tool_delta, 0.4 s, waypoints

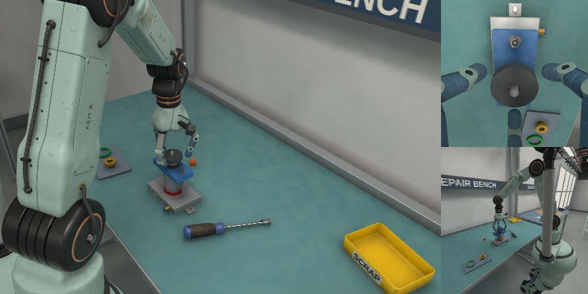R -112 588 851, 0 100 -1, -99 0 -17, 70, tips 0 -43 146, 37 21 146, -37 22 147. Base. Camera 1591, 2 55 83, 100 -3 0

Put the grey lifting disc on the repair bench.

R500500500500500500464t500512500i489494500m512493500
